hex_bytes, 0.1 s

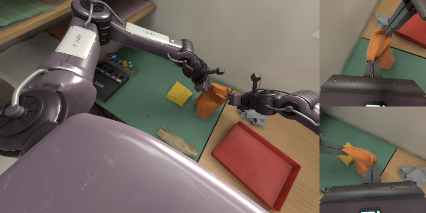R 343 516 358, -4 76 65, 100 -1 7, 3. L 249 516 422, 58 79 20, -18 37 -91, 2. Base. Head 35 59. Camera 748, 0 86 51, 100 0 0

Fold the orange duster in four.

7FC7D079982C7CF7D1F7E81382879E7BE7D8884F87800800800800800
